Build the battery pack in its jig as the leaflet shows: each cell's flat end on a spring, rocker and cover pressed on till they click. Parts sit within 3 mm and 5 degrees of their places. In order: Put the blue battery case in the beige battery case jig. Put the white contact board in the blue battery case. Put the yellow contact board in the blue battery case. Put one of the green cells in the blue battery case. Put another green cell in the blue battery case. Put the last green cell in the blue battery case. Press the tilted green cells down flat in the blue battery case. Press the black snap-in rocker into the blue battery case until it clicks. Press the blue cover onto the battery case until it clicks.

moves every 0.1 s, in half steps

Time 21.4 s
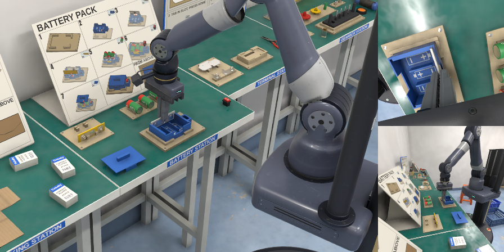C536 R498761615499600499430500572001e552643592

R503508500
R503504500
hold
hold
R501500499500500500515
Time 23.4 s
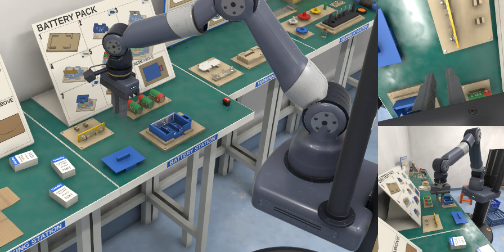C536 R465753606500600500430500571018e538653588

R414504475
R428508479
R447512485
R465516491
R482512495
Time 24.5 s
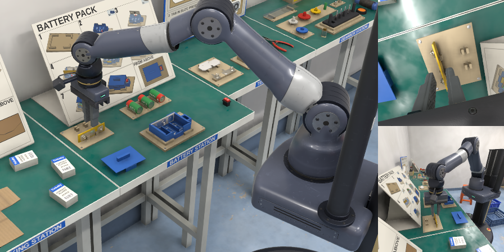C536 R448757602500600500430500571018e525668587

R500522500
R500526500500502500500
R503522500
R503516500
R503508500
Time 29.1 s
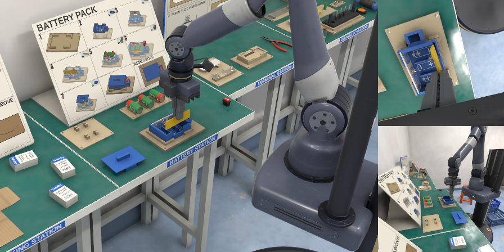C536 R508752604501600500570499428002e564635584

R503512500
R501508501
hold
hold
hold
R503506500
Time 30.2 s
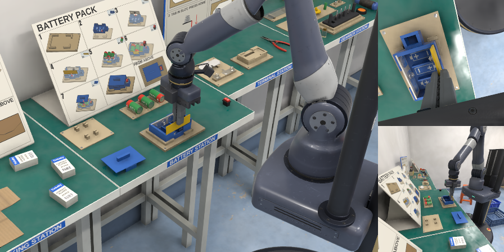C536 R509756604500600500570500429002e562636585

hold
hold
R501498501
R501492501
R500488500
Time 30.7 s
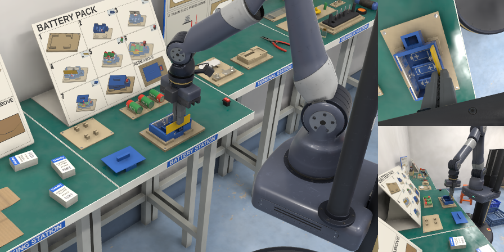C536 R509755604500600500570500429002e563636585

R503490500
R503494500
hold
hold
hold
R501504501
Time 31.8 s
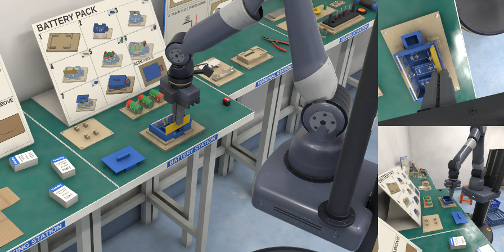C536 R509756604501600501570500429002e562636585

hold
hold
hold
R503510500
R503518500
R503522500
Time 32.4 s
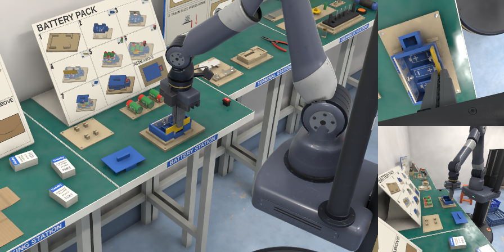C536 R509759604501600501570500429002e560637586

R503520500
R503514500
R501510499
hold
hold
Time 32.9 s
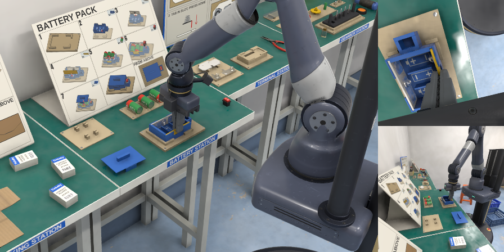C536 R508762604501600501570501428001e558639586

R503500500
hold
R503500500500500500514
R503500500500500500508
hold
hold
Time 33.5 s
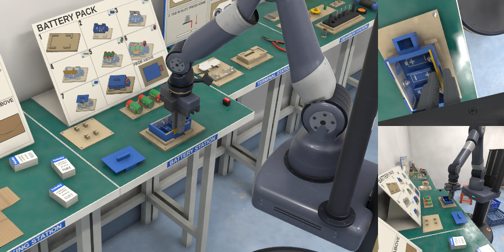C536 R509762604501600501570500428009e558639587

hold
R501494501
R501488501
R500480500
R500476503500498500527
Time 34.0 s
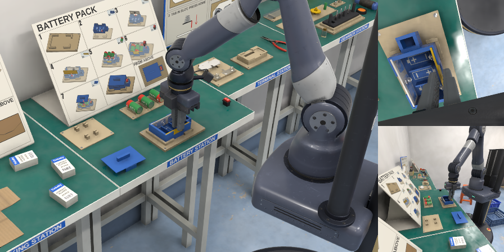C536 R509759604501600501570500429009e559638586

R496470517500478500500
R489468533499456499500
R482476556499438499500
R474484576499426499500
R471492585500420500500
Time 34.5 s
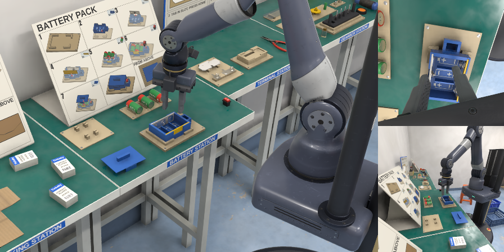C536 R504753618501600501596499473036e560638590

R471498587500418500500
R472500589500418500500
R471502587500418500500
R474502582500418500500
R477504574500420500500
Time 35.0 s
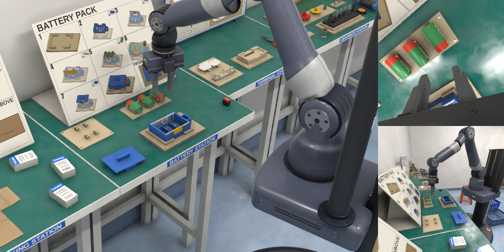C536 R496753642500600500587500549036e553646603

R481508560500438500500
R484510549500458500500
R489514533500478500500
R495516518
hold
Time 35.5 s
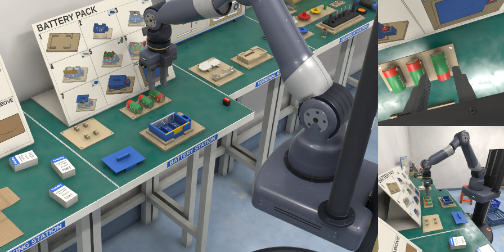C536 R492757652500600500571500571036e548653610

R501500501501500501500
hold
hold
R501512501
R501526501500502500500
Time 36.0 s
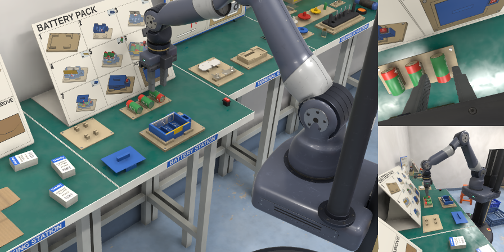C536 R492759652500600500571500571036e548653610

R501532499
R501530499
R501522499
R503512500
R503504500
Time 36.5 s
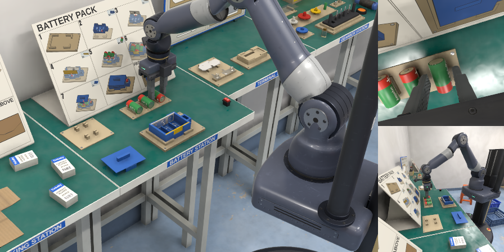C536 R492765652500600500571500570036e545656612

hold
R501498499500500500473
hold
hold
hold
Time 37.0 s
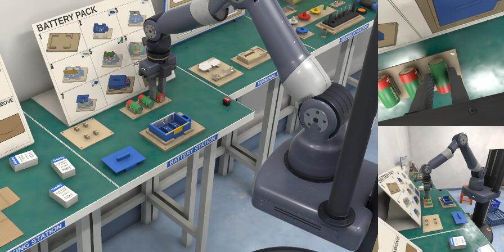C536 R492765652500600500571500570024e545657612

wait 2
R501492499
R501484499
R503474500
R503466497
R507454481
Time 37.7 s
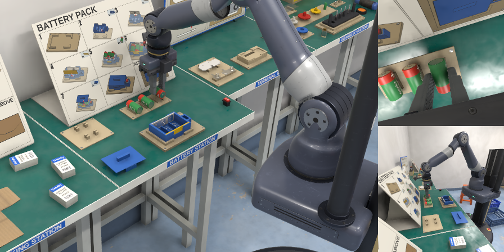C536 R492761652500600500571500570024e547654611

R511446458
R522456425
R529474397
R532488386
R534496387
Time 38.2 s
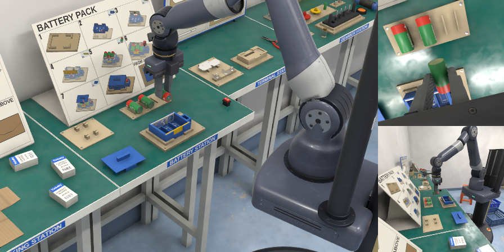C536 R498752630500600501571499570024e555642597

R530500401
R525502416
R518508442
R512512462
R505514482
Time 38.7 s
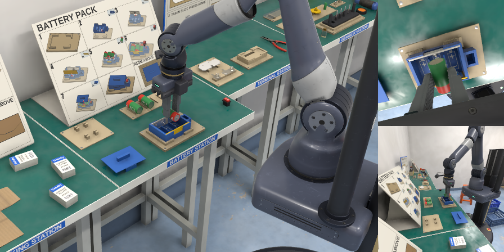C536 R503754610500600500571500570024e560638588

R503512495
R501508499
hold
hold
R501498501
R501500501
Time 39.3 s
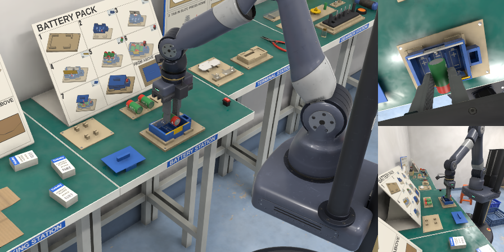C536 R504756609500600500571500570024e559638588

R500508503499500501500
R500516503
R500520503
R500522500
R501520499
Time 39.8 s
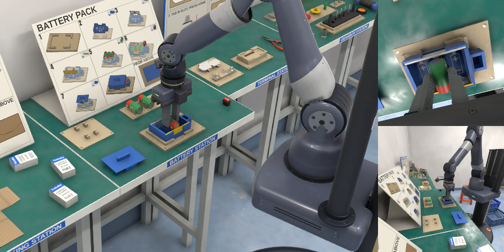C536 R503761610500600499571500570024e556640589

R501516499
R501514501
R501512501
R501508501
R500504500
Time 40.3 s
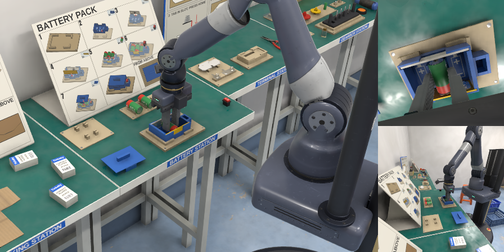C536 R503764610500600500571500570024e553642590

hold
hold
R501504501499500499514
R501504501499500499505
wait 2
R501498499
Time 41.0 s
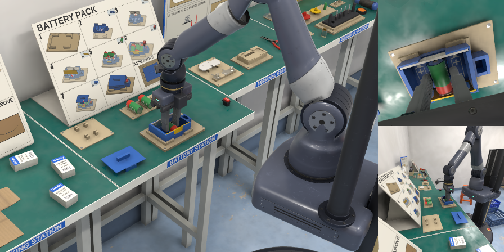C536 R503764610500600499571500570029e553642590

R501490499
R500478500
R500466500
R492462509499500499508
R474460525492500494500
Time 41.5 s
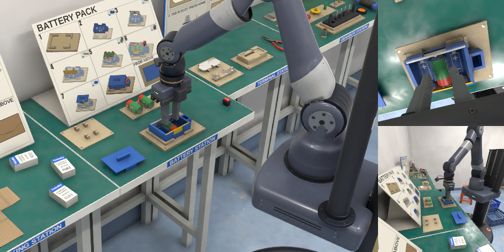C536 R502758610501600499571500570029e556640589

R455470545487500488500
R437484564485500484500
R426494573483500481500
R425500575483500481500
R431504569485498484500
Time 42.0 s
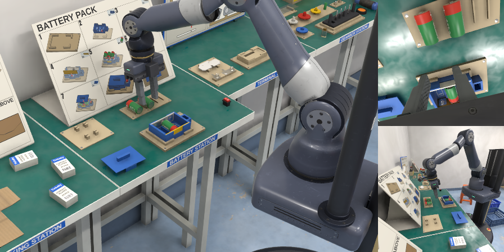C536 R485753627516597484571500570037e540656603

R440508559488498489500
R455514545492500494500
R471520528
R486518515
R495508507
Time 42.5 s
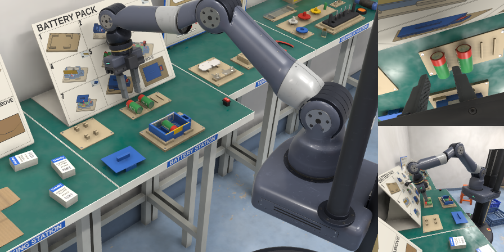C536 R474756638522595478571500571037e530674612

hold
hold
R501512499501502501500
R503528500
R503532500
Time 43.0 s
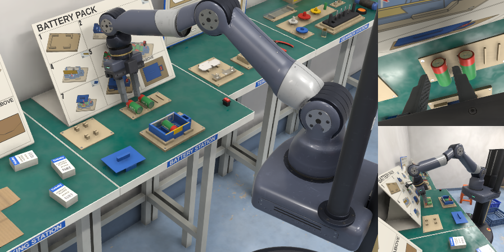C536 R473761638521595478571500570037e529676612

R501528501
R500520500
R501512499
R501504499
R503500500
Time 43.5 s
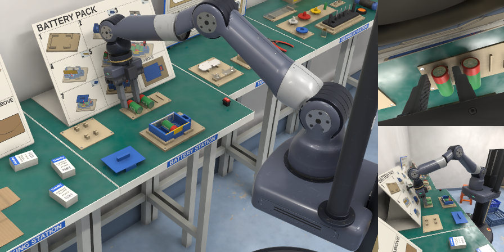C536 R473765638521595478571500570037e528678612

R503498500500500500473
hold
hold
hold
hold
hold
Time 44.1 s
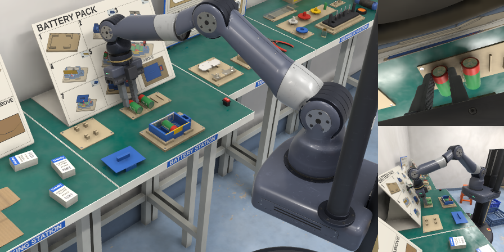C536 R473765638521595478571500570024e528678613

R500492500
R500484500
R503474500
R504464499
R508450491504500504500
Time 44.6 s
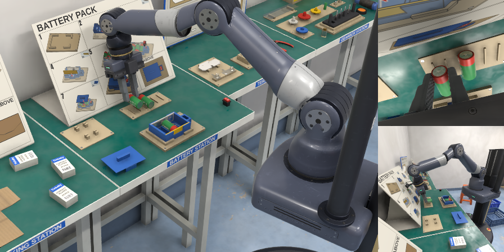C536 R473759638521595478571500570024e529675612

R515438478511500509500
R535444453516500515500
R553460427519500518500
R562476413519500518500
R563490415516500518500
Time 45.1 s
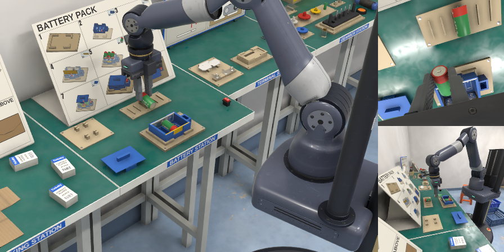C536 R485749621506600494571500570024e545649597

R558500424512500513500
R551504436508500509500
R535508453504500504500
R523510469
R514514485
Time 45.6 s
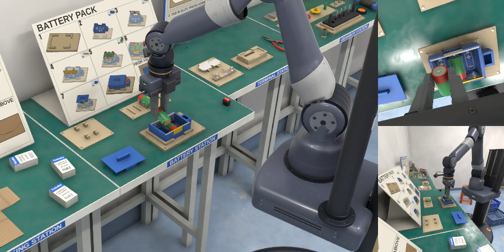C536 R495751607500600500572500570024e556639587

R506512498
R501508501
hold
hold
hold
R501504499
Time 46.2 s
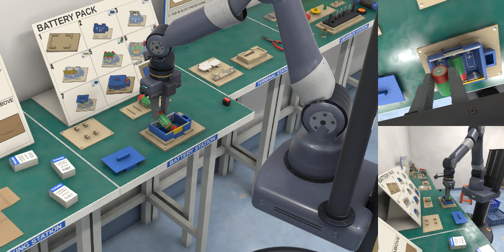C536 R495753607500600500572500570024e555640587

R500512500
R500520500
R501522501
R503520500
R503518500
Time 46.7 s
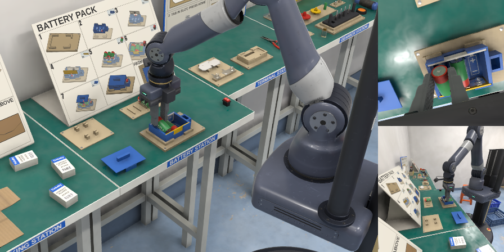C536 R495758607500600500572500570024e552642588

R500514500
R500510500
hold
R503500500
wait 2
R503500500500498500514
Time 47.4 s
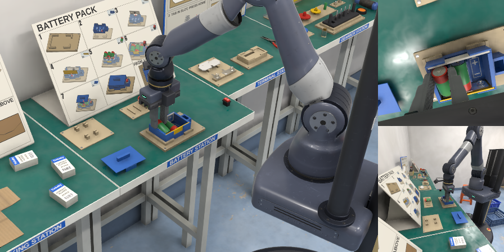C536 R495760607500600500572500570024e551643588

R503500500500498500505
R503500500500500500500
hold
R501496501
R501488501
R500480500
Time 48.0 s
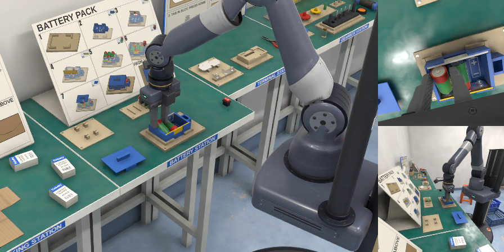C536 R495759607500600500571500570029e552642588

R501474499
R496472514497502497508
R488476540493502493500
R479486570487504488500
R470492590483504483500
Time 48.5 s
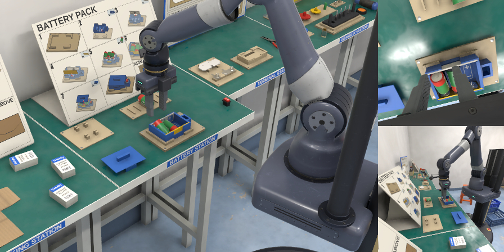C536 R492753615505600495572500569037e550644593

R468498600481504482500
R468502600481506482500
R472504592484506485500
R475508578488504489500
R479512558493502493500
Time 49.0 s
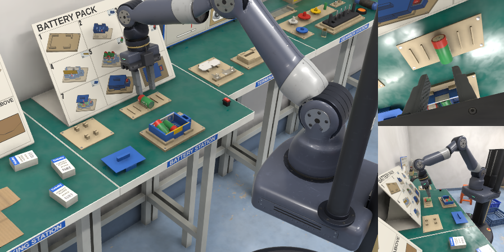C536 R484754641519596478575500566037e537665612

R488518538
R496516520
hold
R500500500
hold
hold
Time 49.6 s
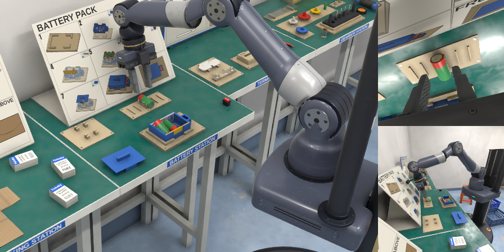C536 R482757646520595477576500566037e534671616

R500514500499494501500
R500528500499488501500
R500532500500490500500
R501526499
R501520499
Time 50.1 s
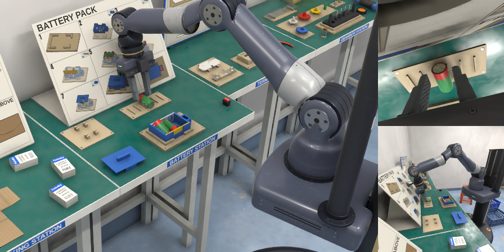C536 R481764646522595478571500570037e532675616

R503512500
R503504500
hold
hold
R501498499500500500473
hold
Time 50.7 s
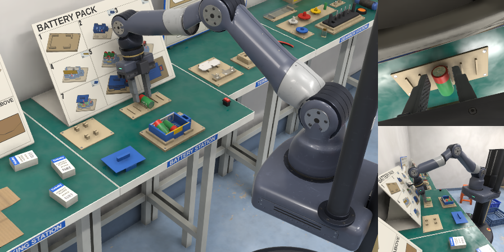C536 R481765646522595478571500570032e532675617

hold
hold
hold
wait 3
R503492500
R501484501
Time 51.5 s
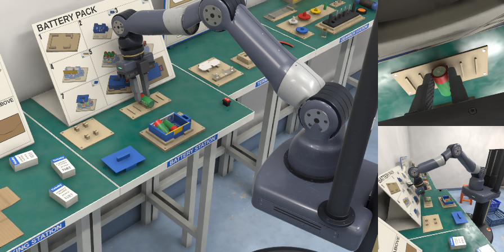C536 R481764646522595478571500570024e532675617

R501474501
R501466499501500501500
R508450491505500506500
R518438478509500510500
R538444456515500514500
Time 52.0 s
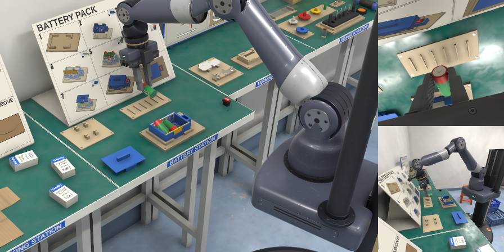C536 R484752643516597483571500570024e537665612

R559460434517500517500
R570476419519500518500
R570490419519500518500
R562500429513500515500
R555504441508500509500
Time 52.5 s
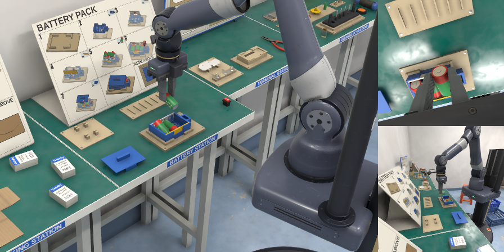C536 R501749623500600499572500570024e558640594

R539508457
R526510472
R515514487
R506514495
R500508500
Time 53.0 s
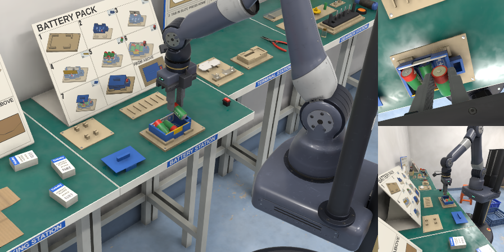C536 R506753617500600500572500570024e561637590

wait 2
R503498500
hold
R500504500
R497512500
R499520499
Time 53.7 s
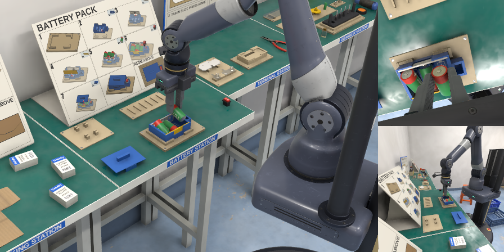C536 R505755617500600500572500570024e560638591

R501522499
R503522500
R503518500
R501514501
R500510500
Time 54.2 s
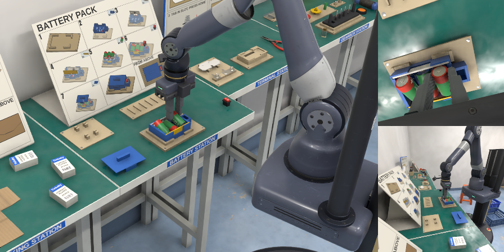C536 R505760618500600500572500570024e557640593

hold
R503500500
hold
hold
R501500499501500501515
R501500499501500501505
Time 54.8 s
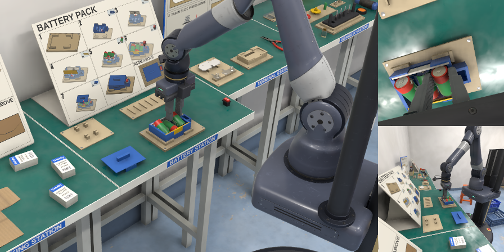C536 R505760617499600500572500570030e557640593

hold
hold
R501498501
R501492501
R501484501
R501480499
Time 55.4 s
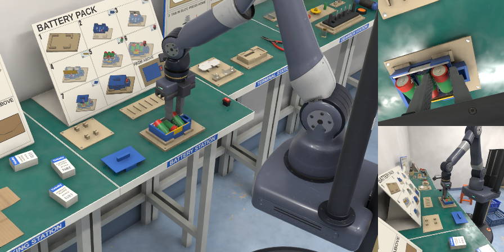C536 R505759617499600501572500570029e558640592

R500480497499500499520
R493484493
R485490484
R481496479
R481502482
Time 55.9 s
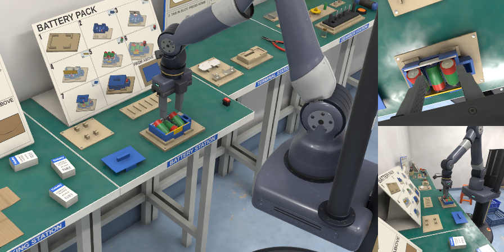C536 R502756614500600500572500570049e558639590

R490508485
R499510490
R505508493
R507510493
R509514492
